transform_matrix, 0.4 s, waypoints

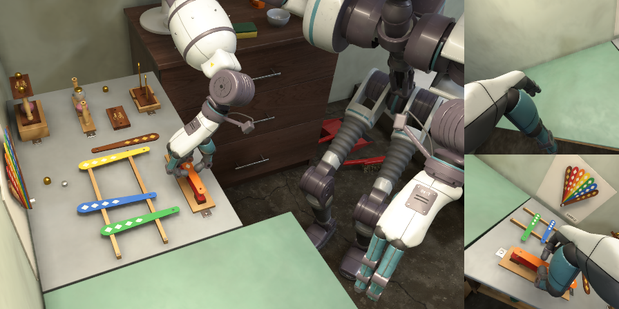R 681 -243 47, -3 -1 -100, 87 -50 -2, 5, tips 24 39 133, 27 74 136, 9 54 83. L 772 273 250, 0 0 -100, -100 0 0, 119, tips 22 14 152, 30 -130 154, 6 -130 154. Base. Camera 1324 327 920, -60 -41 -68, -60 80 5
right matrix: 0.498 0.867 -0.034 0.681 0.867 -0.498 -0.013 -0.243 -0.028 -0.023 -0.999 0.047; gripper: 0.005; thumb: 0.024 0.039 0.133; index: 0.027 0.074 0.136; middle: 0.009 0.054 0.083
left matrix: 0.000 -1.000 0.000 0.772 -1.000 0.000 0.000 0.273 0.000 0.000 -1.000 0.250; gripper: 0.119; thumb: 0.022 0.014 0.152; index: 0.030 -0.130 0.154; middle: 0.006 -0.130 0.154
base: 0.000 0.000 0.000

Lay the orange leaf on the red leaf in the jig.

right matrix: 0.498 0.867 -0.035 0.681 0.867 -0.499 -0.012 -0.243 -0.028 -0.024 -0.999 0.041; gripper: 0.000; thumb: 0.025 0.043 0.132; index: 0.028 0.070 0.134
